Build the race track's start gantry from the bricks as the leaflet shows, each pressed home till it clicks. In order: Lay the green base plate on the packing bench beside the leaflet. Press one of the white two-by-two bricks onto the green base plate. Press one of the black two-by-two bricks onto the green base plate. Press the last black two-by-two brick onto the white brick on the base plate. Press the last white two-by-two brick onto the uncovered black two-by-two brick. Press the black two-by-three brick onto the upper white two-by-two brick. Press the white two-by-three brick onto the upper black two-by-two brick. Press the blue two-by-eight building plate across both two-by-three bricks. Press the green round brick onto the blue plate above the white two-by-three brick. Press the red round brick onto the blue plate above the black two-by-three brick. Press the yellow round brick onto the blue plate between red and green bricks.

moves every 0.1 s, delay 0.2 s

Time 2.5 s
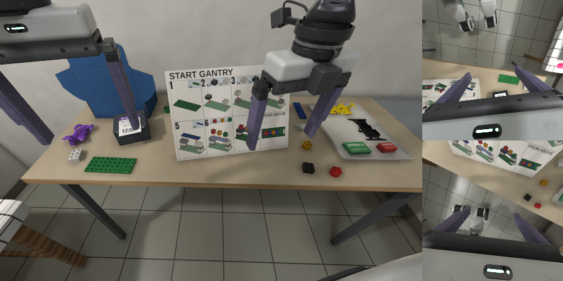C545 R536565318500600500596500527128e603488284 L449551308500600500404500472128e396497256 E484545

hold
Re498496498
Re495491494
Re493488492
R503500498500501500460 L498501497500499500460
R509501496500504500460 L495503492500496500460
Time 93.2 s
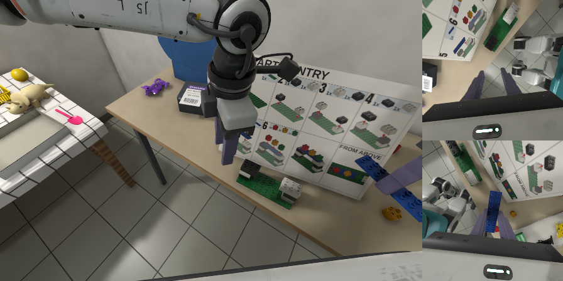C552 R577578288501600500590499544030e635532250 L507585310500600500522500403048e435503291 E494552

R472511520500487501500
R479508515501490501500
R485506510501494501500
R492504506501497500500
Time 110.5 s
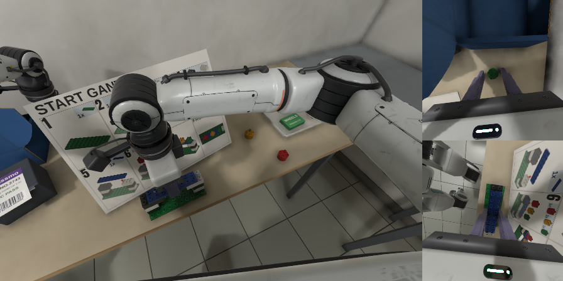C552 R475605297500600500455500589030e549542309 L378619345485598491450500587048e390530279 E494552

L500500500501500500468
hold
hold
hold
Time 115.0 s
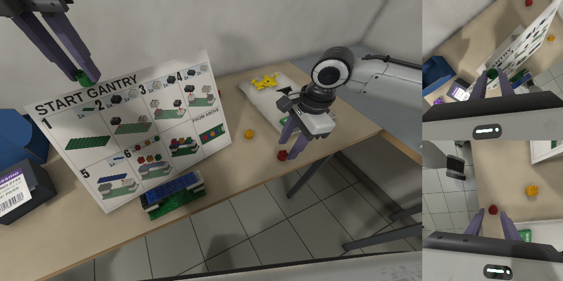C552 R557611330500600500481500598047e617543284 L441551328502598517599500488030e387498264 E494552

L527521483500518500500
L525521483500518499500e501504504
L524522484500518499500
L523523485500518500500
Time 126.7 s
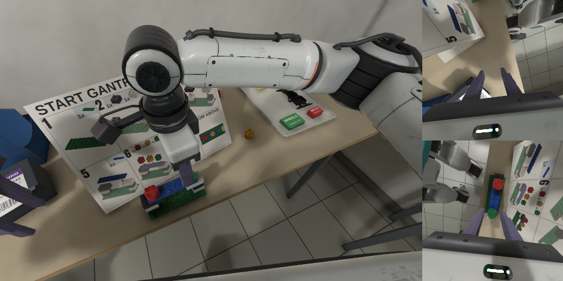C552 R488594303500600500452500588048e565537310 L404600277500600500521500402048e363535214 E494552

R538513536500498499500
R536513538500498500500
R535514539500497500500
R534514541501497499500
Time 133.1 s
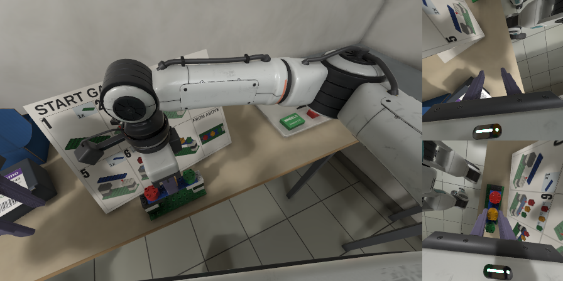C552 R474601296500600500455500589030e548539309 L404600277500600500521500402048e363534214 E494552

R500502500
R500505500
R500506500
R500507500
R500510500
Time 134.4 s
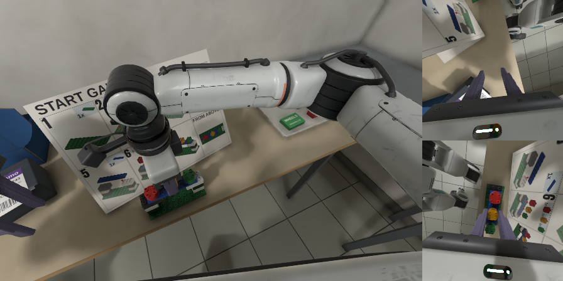C552 R474602297500600500455500589030e549540309 L404600277500600500521500402048e363534214 E494552

hold
R500500500500500500518
hold
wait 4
R500496500
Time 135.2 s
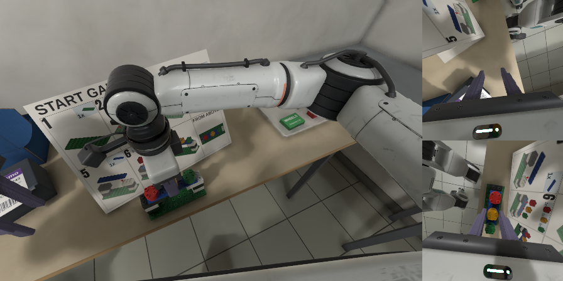C552 R474602296500600500455500589048e548540309 L404600277500600500521500402048e363534214 E494552

R500490500e501490501
R504482500e502487501
R512474500
R524476500
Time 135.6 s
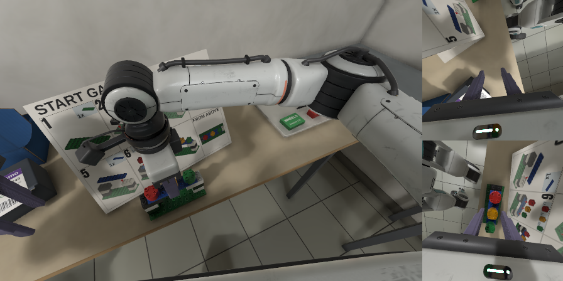C552 R475598296500600500455500589048e549536309 L404600277500600500521500402048e363534214 E494552

R539486501
R549495501
R552501500
R552504499
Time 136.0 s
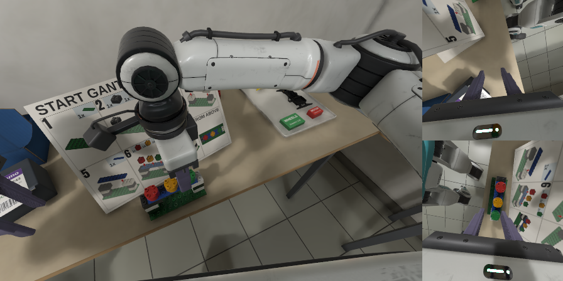C552 R488591297500600500455499589048e564535310 L404600277500600500521500402048e363535214 E494552

R552506500
R550506500
R546505500e548501482
R540504500
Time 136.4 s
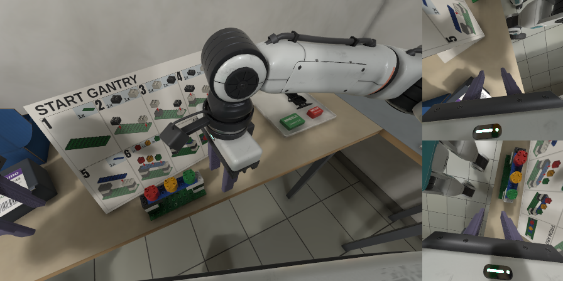C552 R510593297499600501455499589048e587537305 L404600277500600500521500402048e363535214 E494552

R533504500
R525503500
R517502500
R510501500
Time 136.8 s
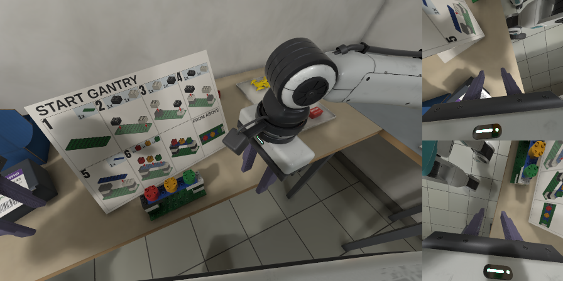C552 R528595297499600500455499589048e603538297 L404601277500600500521500402048e363535214 E494552

hold
R501500500
hold
hold
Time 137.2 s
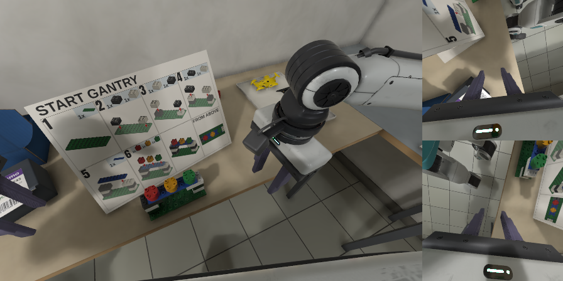C552 R530595297500600500455500589048e605538295 L404601277500600500521500402048e363535214 E494552

hold
hold
hold
hold
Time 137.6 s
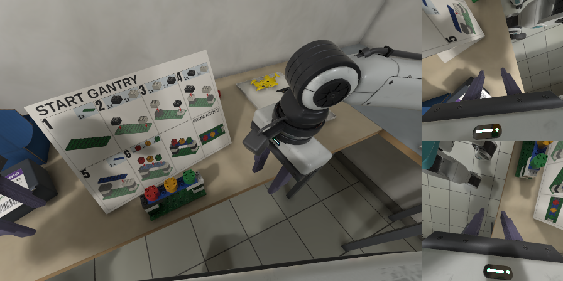C552 R531595297500600500455500589048e605538295 L404601277500600500521500402048e363535214 E494552

hold
hold
hold
hold
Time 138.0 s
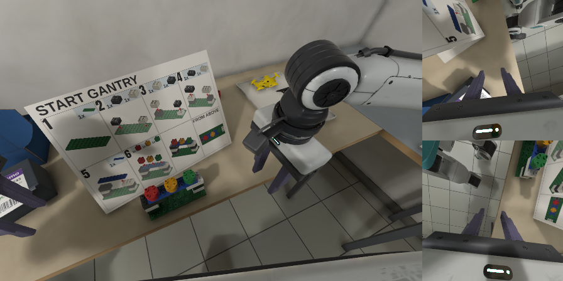C552 R531595297500600500455500589048e605538295 L404601277500600500521500402048e363535214 E494552

done
